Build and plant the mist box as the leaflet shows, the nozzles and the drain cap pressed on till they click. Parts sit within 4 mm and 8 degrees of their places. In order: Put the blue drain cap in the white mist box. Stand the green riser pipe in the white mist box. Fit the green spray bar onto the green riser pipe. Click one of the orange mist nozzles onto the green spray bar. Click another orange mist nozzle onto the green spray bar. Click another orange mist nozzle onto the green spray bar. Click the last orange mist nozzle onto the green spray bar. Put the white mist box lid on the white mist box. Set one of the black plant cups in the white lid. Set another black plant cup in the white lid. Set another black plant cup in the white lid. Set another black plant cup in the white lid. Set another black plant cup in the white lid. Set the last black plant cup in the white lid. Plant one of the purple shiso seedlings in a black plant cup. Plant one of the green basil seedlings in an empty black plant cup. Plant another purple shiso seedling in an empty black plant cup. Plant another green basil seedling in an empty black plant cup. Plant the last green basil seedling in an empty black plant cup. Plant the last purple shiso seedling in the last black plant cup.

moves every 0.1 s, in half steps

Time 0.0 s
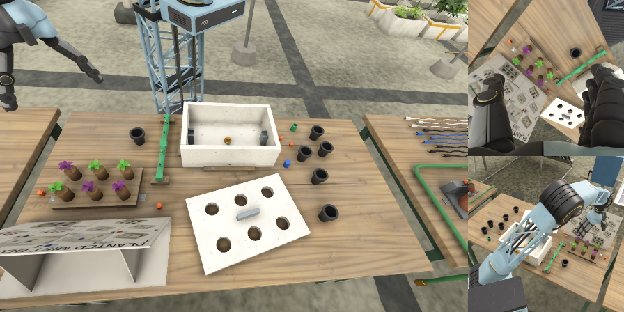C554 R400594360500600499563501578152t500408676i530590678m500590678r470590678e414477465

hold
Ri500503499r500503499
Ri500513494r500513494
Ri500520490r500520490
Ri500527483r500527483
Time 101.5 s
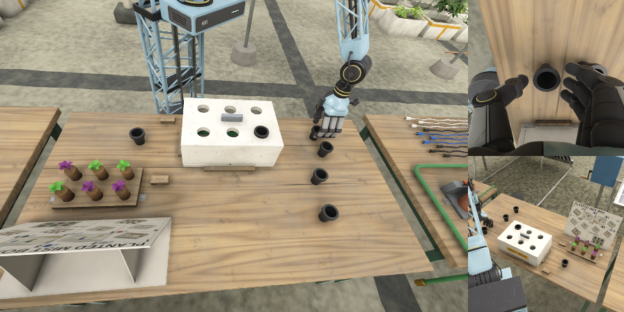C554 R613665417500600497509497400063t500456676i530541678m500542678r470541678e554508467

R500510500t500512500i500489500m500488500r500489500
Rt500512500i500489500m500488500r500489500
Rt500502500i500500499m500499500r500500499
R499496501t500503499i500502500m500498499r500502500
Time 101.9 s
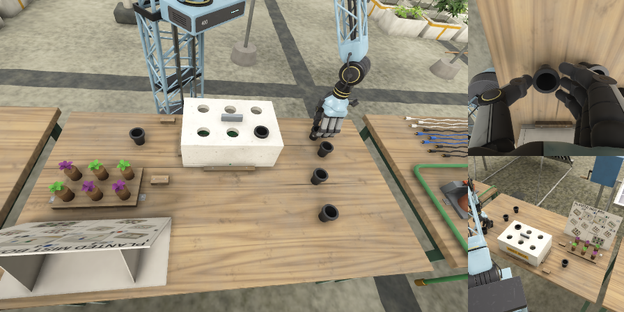C554 R613665417501600497509497400052t500462676i530533678m500538679r470533678e554508467

R497480500t500505498i500501499m500496498r500501499
R489456500r500499500
R459430498t500507499i500496500m500492499r500497500
R425416497t500506499i500497500m500491499r500497500
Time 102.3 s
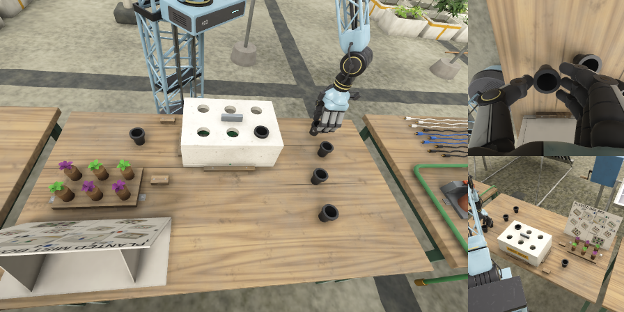C554 R608655417501600497509496401051t500464676i530531677m500538678r470532677e550502469

R400416496t500506499
R388424496t500507499i500498500m500490499r500498500
R384432497
R381434497m500490498
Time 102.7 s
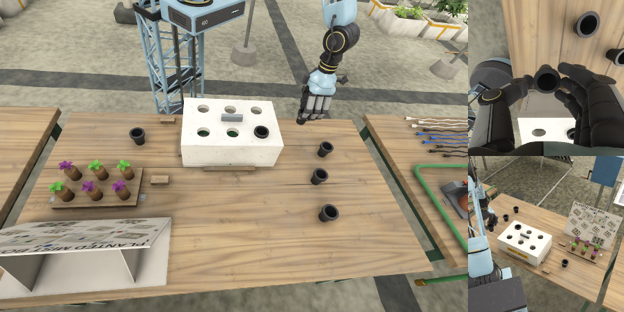C554 R585640417501600496510496401050t500465676i530529677m500538679r470530677e534484471

R381434497
R381434497
R380436496
R380438496
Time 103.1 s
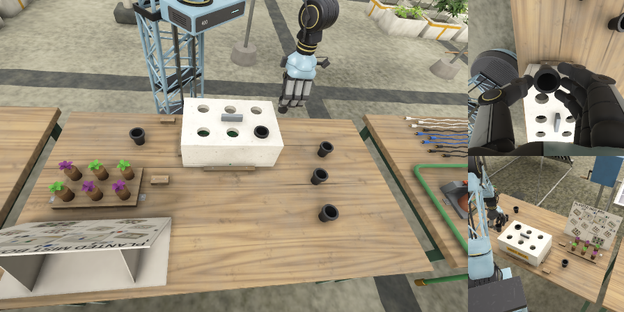C554 R561627416501600496510496401050t500465676i530529677m500538679r470530677e516470476

R383442496
R390452497
R411480496
R436508497
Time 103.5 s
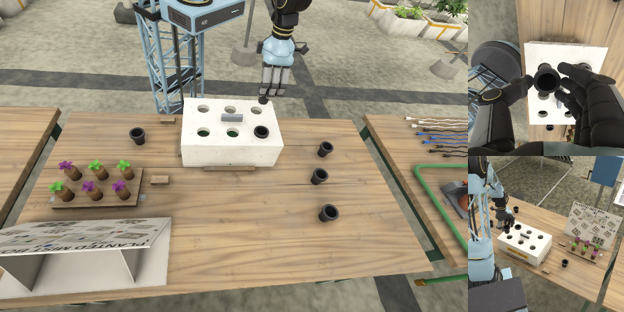C554 R541620416501600496509496401050t500465676i530529677m500538679r470530677e501462481

R468526498
R489528500
R500518500
hold
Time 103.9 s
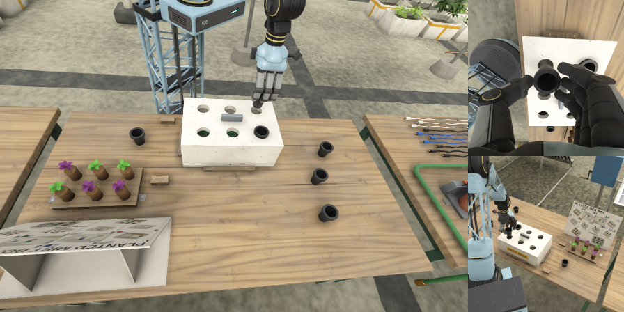C554 R538624415501600497510497401050t500465676i530529677m500538679r470530677e501463478

hold
hold
R501514501
R503530503497500500500
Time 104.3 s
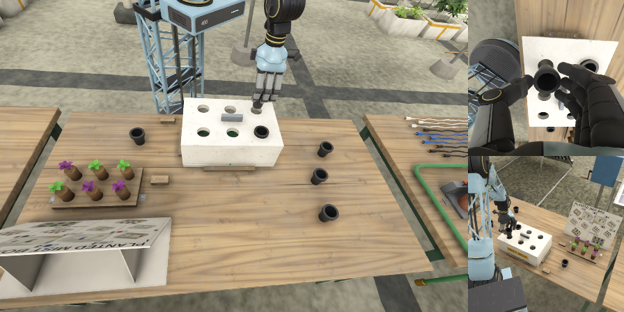C554 R538626416500600497509497401050t500465676i530529677m500538679r470530677e502463478

R503544503496500498500
R503546503496500498500
R500550503
R501548501
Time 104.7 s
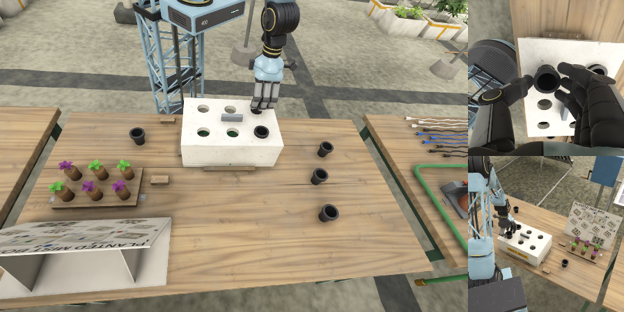C554 R539636416501600495509494401050t500465676i530529677m500538679r470530677e507467473

R501540501
R500526500
R500512500
hold
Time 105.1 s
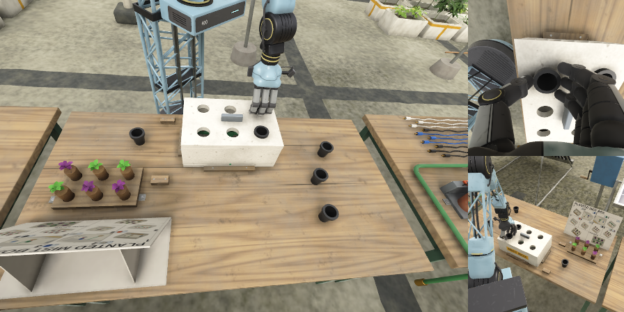C554 R539641416501600494509494401050t500465676i530529677m500538679r470530677e509471469

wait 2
Rt500505499m500492499r500499500
R499498499t500502500m500497500
Rt500499500m500501500r500501500
R500498500i500501500
Rt500499500i500502500r500502500
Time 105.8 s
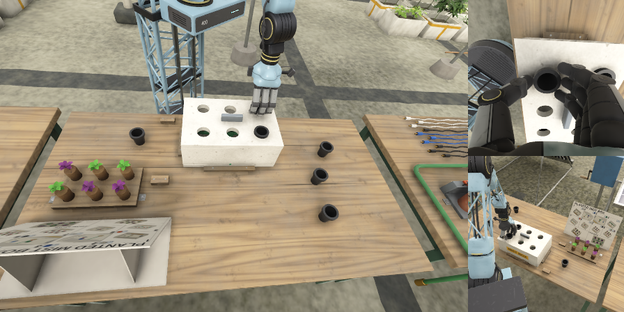C554 R539640416501600494509494401053t500463676i530529677m500540679r470530677e509471469

R500496500t500499500m500501500r500502500
R499478501t500497500i500504500m500503500r500504500
R493458498t500493499i500509500m500506499r500509500
R469440494t500490499i500513500m500508499r500512500
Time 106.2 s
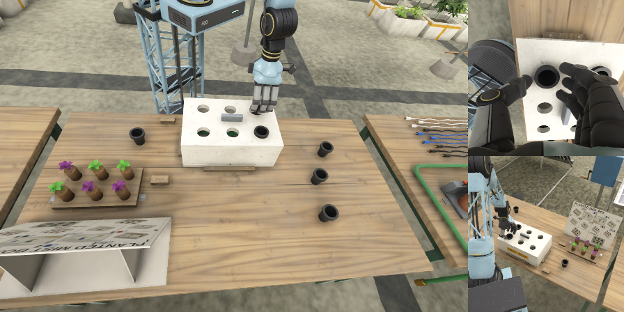C554 R538636416501600494509494401059t500460676i530534677m500543679r470534678e507468472

R440436486t500489500i500514501m500509500r500513501
R406454479t500489501i500513501m500510500r500513501
R383480476t500489500i500512500m500510499r500512500
R373502472503500500500m500506500
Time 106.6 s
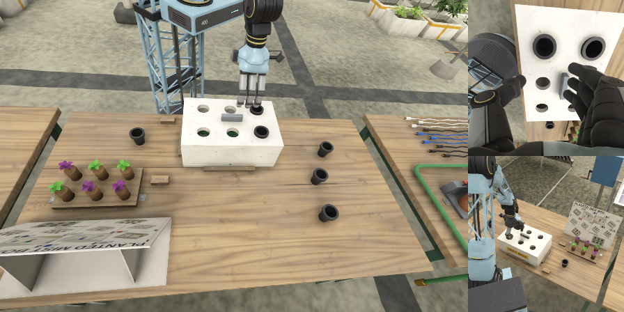C554 R521627412501600494509494401083t500448676i530550678m500554678r470550678e494462476

R372512470m500502500
R373520472t500498500m500499500
R375524473m500498500
R375526473m500498500
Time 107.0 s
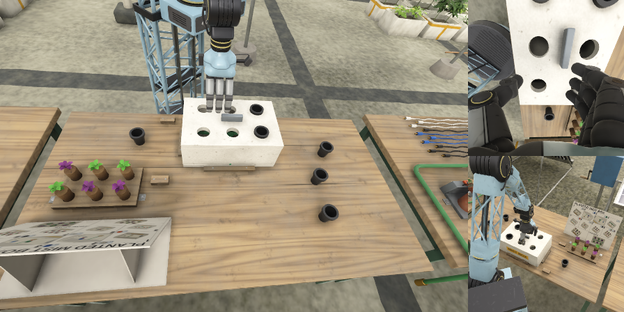C554 R495630406502600495510495401089t500444676i530554678m500556678r470554678e482463469

R375526473501500501500e434514460
R376526472e432518460
R376526472e433520462
R375526473e432522463
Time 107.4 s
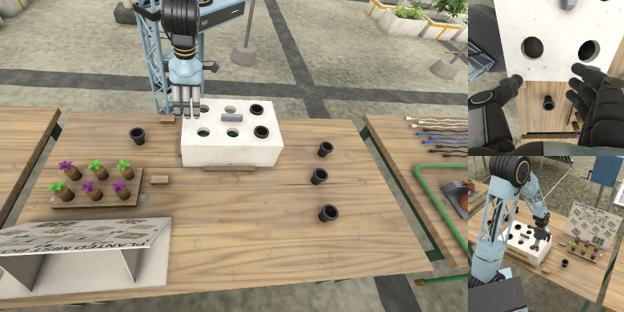C554 R469636401501600496510496401089t500443676i530554678m500555678r470554678e467466461

R376524472e430524464
R375526473501500501500e429526466
R376528472e429530469
R378532473e427534467
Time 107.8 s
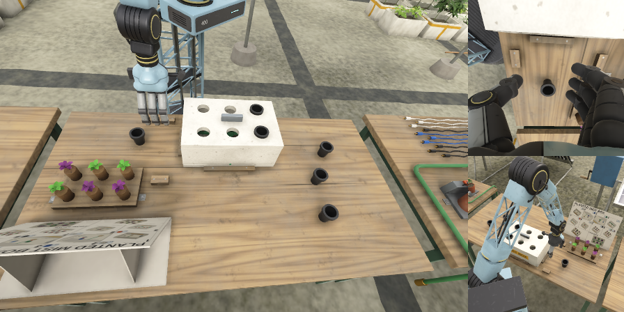C554 R444641395501600497510497401088t500443676i530554678m500555678r470554678e452472454

R385538475e431538466
R409548479e441542462
R438556487500500503500e456544462
R469548494e475536468
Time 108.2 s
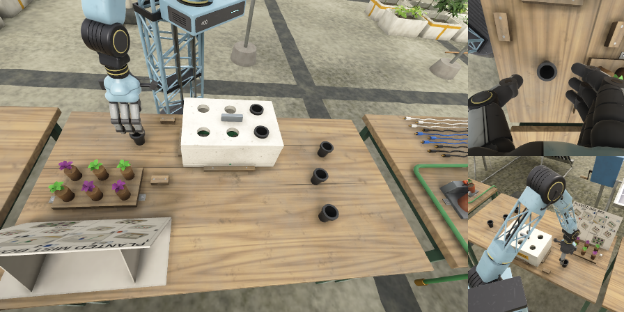C554 R424651391501600497510497401088t500443676i530554678m500555678r470554678e439480447

R490534498
R500516500
R503506500
hold
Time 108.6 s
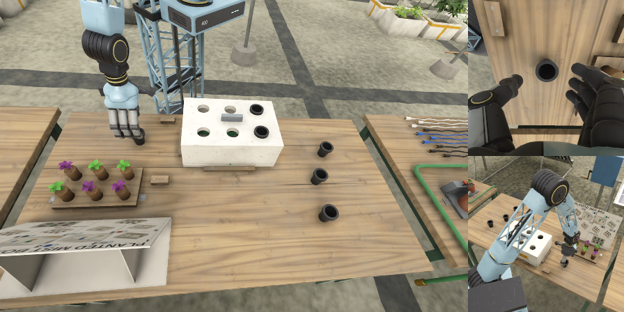C554 R423656391500600497510497401088t500443676i530554678m500555678r470554678e438483444

hold
R504510499t500502500i500498500m500498500r500498500
R506524497t500505500i500494500m500495500r500494500
R506540497t500509500i500491500m500492500r500491500
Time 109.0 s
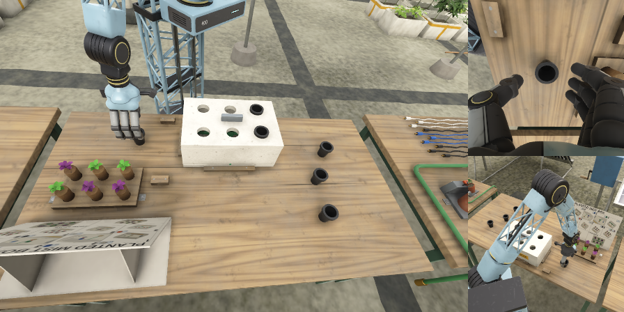C554 R423658391500600497510497401085t500445676i530552678m500553678r470552678e438485442

R503544500t500511500i500489500m500490500r500490500
R500536500t500512500i500489500m500489500r500489500
R500522500t500512500i500489500m500489500r500489500
R500510500t500512500i500489500m500488500r500488500
